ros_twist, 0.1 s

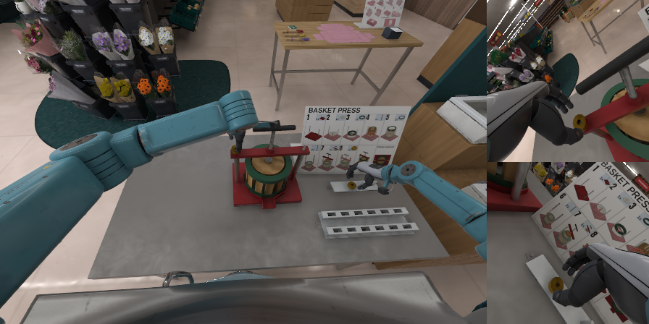R 472 -491 54, 0 0 -100, 96 26 0, 42, tips 15 18 124, 24 75 125, 6 75 125. L 510 0 278, 0 0 -100, -97 -22 0, 43, tips 15 -18 124, 24 -75 125, 6 -76 125. Base. Head -3 53. Camera 112 -4 696, 60 -3 -80, -5 -100 0

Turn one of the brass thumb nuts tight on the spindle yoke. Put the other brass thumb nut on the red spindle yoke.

right_twist: {linear: {x: 0.000, y: -0.005, z: -0.040}, angular: {x: 0.00, y: 0.00, z: 0.00}}
right_gripper: {position: 0.042}
right_thumb: {thumb_x: 0.000, thumb_y: 0.000, thumb_z: 0.000}
right_index: {index_x: 0.000, index_y: 0.000, index_z: 0.000}
right_middle: {middle_x: 0.000, middle_y: 0.000, middle_z: 0.000}
left_twist: {linear: {x: 0.000, y: 0.000, z: -0.040}, angular: {x: 0.00, y: 0.00, z: 0.00}}
left_gripper: {position: 0.043}
left_thumb: {thumb_x: 0.000, thumb_y: 0.000, thumb_z: 0.000}
left_index: {index_x: 0.000, index_y: 0.000, index_z: 0.000}
left_middle: {middle_x: 0.000, middle_y: 0.000, middle_z: 0.000}
cmd_vel: {linear: {x: 0.000, y: 0.000}, angular: {z: 0.00}}
head: {pan: 0.00, tilt: 0.00}
